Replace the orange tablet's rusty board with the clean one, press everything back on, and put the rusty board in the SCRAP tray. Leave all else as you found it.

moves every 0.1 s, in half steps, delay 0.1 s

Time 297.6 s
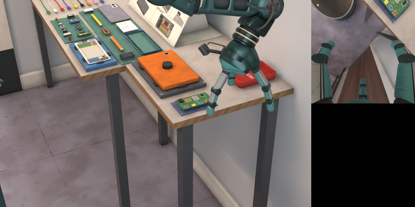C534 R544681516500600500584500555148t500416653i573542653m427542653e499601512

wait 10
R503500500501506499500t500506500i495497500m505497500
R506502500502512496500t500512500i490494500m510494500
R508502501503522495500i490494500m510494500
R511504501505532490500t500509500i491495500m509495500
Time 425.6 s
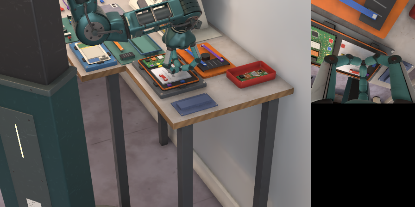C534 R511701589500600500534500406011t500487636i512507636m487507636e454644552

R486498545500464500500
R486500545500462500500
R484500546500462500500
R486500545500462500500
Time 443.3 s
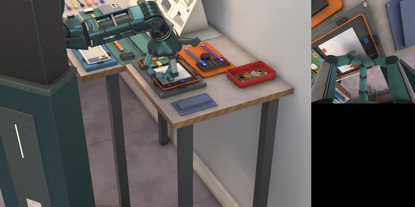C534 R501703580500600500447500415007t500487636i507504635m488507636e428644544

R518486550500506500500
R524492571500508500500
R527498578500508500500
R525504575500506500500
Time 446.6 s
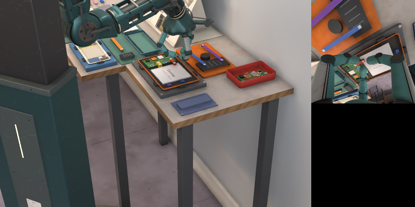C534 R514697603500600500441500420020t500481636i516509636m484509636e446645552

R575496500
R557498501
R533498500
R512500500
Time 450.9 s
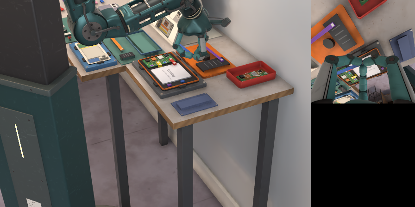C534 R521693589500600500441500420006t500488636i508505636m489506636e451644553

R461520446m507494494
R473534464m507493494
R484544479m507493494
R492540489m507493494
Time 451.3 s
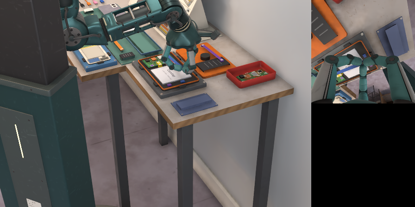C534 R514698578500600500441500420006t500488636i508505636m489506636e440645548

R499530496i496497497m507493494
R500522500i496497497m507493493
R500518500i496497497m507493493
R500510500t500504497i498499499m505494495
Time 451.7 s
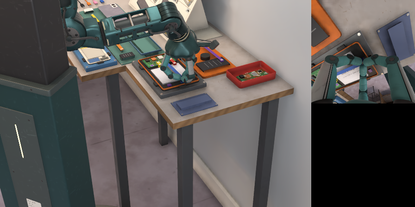C534 R513704578500600500441500420006t500488636i508505636m489506636e439645548

Rm505494496
Rm506494495
Rm505494495
Rt500503498i499499499m504496496
Rt500501499i499500500m501498499
Rt500499500i501500500m499500500
Rt500498500i501501500m499501500
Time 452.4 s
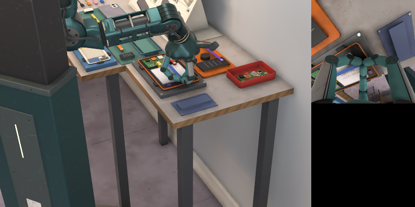C534 R513705578500600500441500420007t500488636i508505636m489506636e439645548

Rt500498500i502501500m498501500
Rt500497500i503502500m497502500
Rt500495500i506504500m495503500
Rm496502500
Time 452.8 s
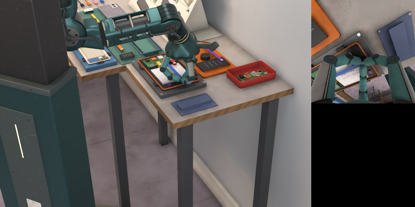C534 R513705578500600500441500420011t500485636i510506636m487507636e439645548

hold
hold
hold
R500496500
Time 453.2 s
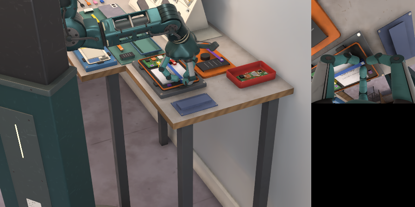C534 R513705578500600500441500420020t500481636i515509636m484509636e439645548

R500492500
R500490500
R500488500
R500480502
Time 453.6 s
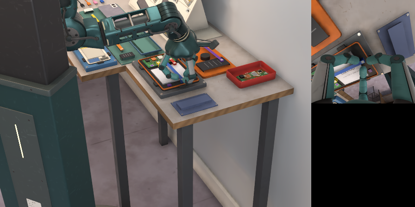C534 R513703578500600500441500419021t500481636i515509636m484510636e439645548

R505474507
R521472523
R538474540
R554482557t500500501i501500501
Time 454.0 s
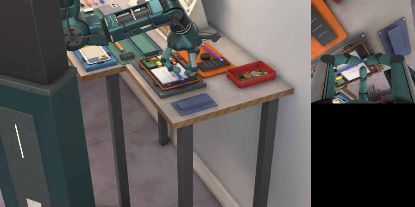C534 R516698581500600500441500420021t500481636i515509636m484510636e441645548

R564494567
R569500574
R569500574
R567498573
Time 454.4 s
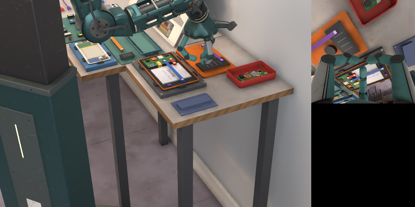C534 R529697595499600499441499420021t500481637i516509637m484510636e456643555

R561498566
R549498552
R533500534
R516500517
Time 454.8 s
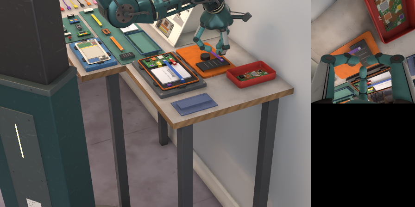C534 R541697608499600499441499419021t500481637i516509637m484510636e471638564

hold
hold
hold
R510510498
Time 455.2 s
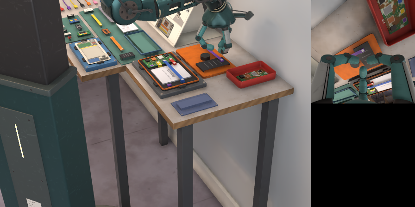C534 R542697609500600500441500420021t500481637i516509637m484510636e473636565

R520524498
R518540501500502500500
R512550500
R504542499
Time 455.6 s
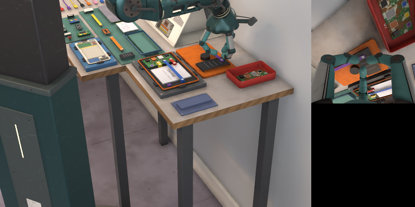C534 R545703609499600500440499420021t500481637i516509637m484510636e476635566

R500524500
R498510500
hold
hold
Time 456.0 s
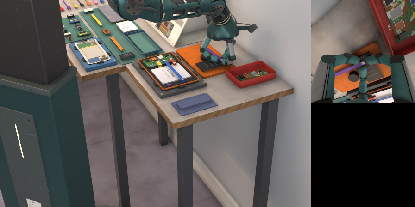C534 R546707609500600500440500420021t500481636i516509636m484509636e478634567

Rt500503500i498499500m502499500
Rt500505500i496498500m504498500
hold
Rt500504500i496498500m504498500
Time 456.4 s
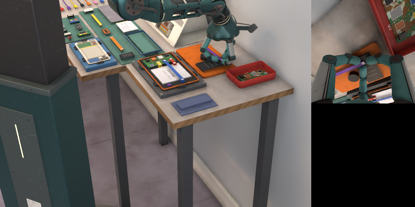C534 R546707609500600500440500420015t500485636i514508636m486508636e478634567

Rt500504500i496498500m504498500
Rt500504500i496498500m504498500
Rt500499500i496498500m499500500
Rt500498500i498499500
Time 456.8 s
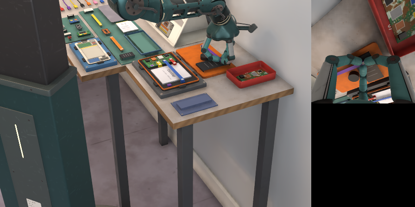C534 R546707609500600500440500420008t500488637i510506637m488507637e478634567

Rt500502499i498499498m503498498
Rt500504498i497498497m505497497
hold
R498500500
R498498500i498499499m504497498
R500494500m504497498
R500492500m504497498
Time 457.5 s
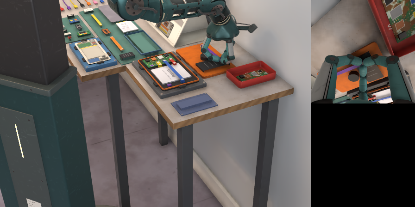C534 R546707609500600500440500420007t500488636i509505635m489507636e477634567

R500486500
R500480500
R498468498t500504498i497498498m505496497
R495460497t500504497i496498497m505496496
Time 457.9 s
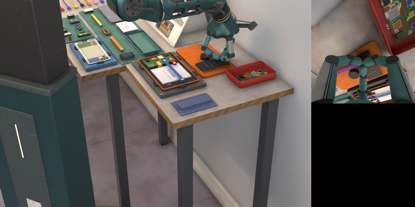C534 R546705609500600500440500420007t500488636i509505636m489506636e477635566

R488456488t500505497m506495495
R476456480t500505496i495497496m507495494
R459468467
R447480455
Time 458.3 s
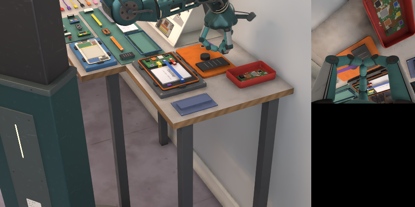C534 R543695606500600500440500420006t500488636i509505635m489506636e473637564

R432492442t500506496m507494494
R422498435500500500500m507494494
R418502432m507494494
R417502430m507494494
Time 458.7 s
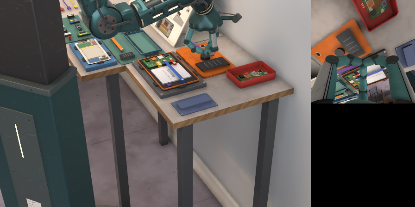C534 R529693595501600500440500420006t500488636i509505635m489506636e458643556

R417502430m507494494
R420502434m507494494
R432510444i495497497m507494494
R447520457m507494494
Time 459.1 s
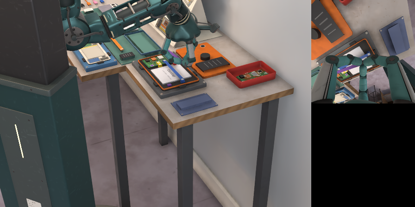C534 R512693581501600500440501420006t500488636i509505635m489506636e438645548

R464534470m507494494
R478542482m507494494
R490540490m507494494
R497530496m507494494
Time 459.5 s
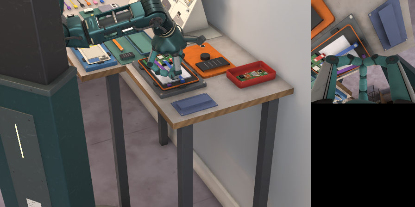C534 R503699574500600500440500420006t500488636i509505636m489506636e428644546

R500524500500498500500m507493494
R498518500m507493494
R500510500m507493494
Rm507493494
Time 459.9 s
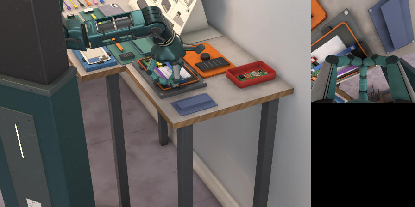C534 R503705573500600500441500420006t500488636i508505636m489506636e428644546

Rm507493494
Rm507493494
Rt500504497i497498497m505495495
Rt500501499i499499499m502498499
Rt500499500i501500500m499500500
Rt500498500i501501500m499501500
Rt500498500i502501500m498501500
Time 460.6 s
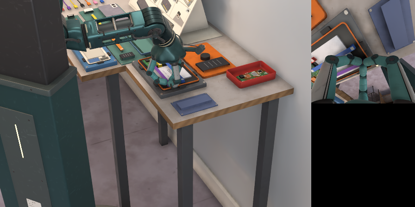C534 R503705573500600500441500420007t500488636i509505636m489506636e428644546

Rt500497500i503502500m497502500
Rt500494500i507504500m495503500
Rt500495500
Rm498501500
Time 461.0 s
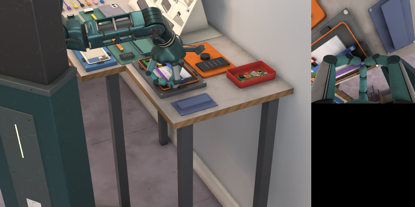C534 R503705573500600500441500419014t500484636i512507636m486508636e428644546

hold
hold
R500494500
R500488500
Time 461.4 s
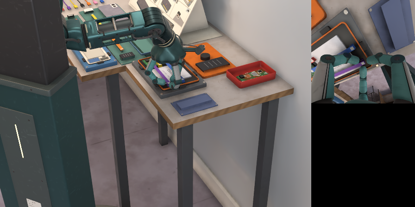C534 R503705573500600500441500419021t500481636i516509636m484509636e428644546

R500486500
R500486500
hold
hold
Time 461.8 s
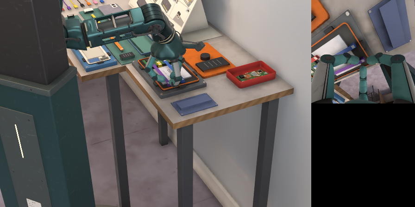C534 R503702573500600500441500420021t500481636i516509636m484509636e428644546

hold
Rt500505500i496498500m504498500
hold
hold
Rt500504500i496498500m504498500
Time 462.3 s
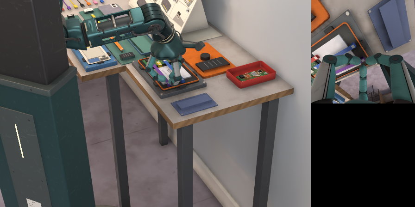C534 R503702573500600500441500420014t500485636i513508636m487508636e428644546

Rt500504500i496498500m504498500
Ri496498500m504498500
Rt500504500i496498500m504498500
Rt500504500i496498500m504498500
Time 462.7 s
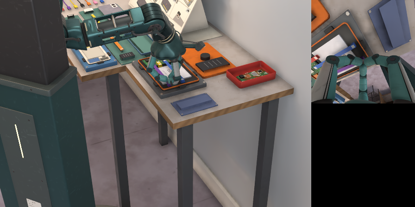C534 R503702573500600500441500420006t500489636i510506636m490506636e428644546

Rt500504500i496498500m504498500
Rt500504500i496498500m504498500
R496498509500498500500t500501499i498499498m502499498
R489498527500494500500t500503498i496498497m504498497
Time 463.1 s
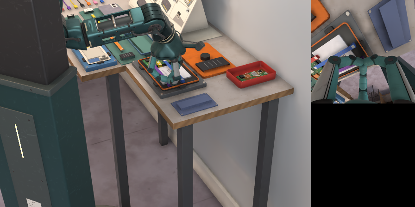C534 R503702573500600500441500419000t500492637i507504638m493504638e428644546

R481500548500490500500
R472502568500486500500
R472506564500486500500
R482512542502490500500
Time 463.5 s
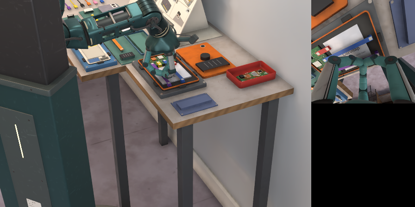C534 R498702584500600499448500415000t500492637i507504637m493504637e428644544

R491516518502494502500
R497518505
R498518500t500504498i494497497m505497497
Rt500505497i492495495m508495495
